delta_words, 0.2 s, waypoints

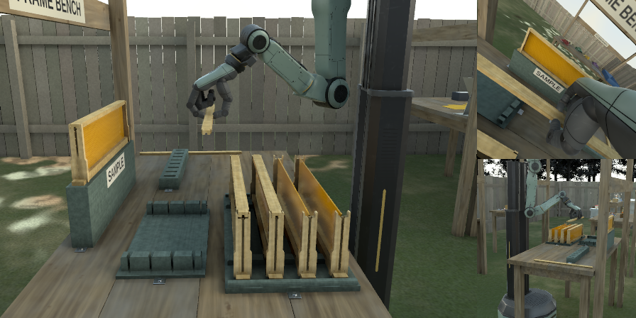R -86 195 1191, -4 100 1, -100 -4 -4, 9, tips 23 36 129, 24 74 130, 8 54 76, -13 52 67. Base. Camera 440, 0 26 97, 100 0 0

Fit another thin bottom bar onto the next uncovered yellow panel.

R right 31 down 7 near 33 tipaway 0 close 9t501510496i502490495m500500500r500500500 B500500500
